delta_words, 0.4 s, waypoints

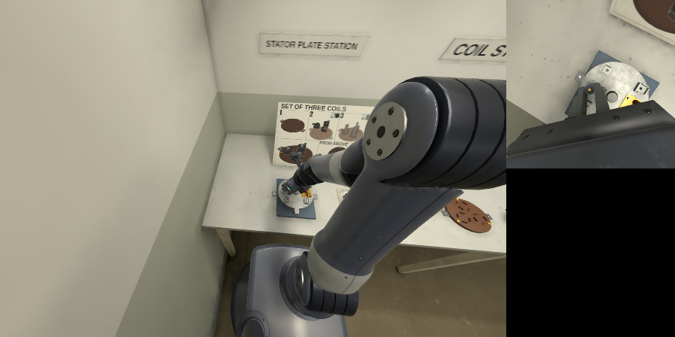R 140 604 363, -24 93 27, 77 1 64, 17. Base. Head 6 53. Camera 1531, 0 79 61, 100 0 0

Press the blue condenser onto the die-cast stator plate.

R left 1 down 2 away 1 tipaway 0 close 16 B500500500 E500500
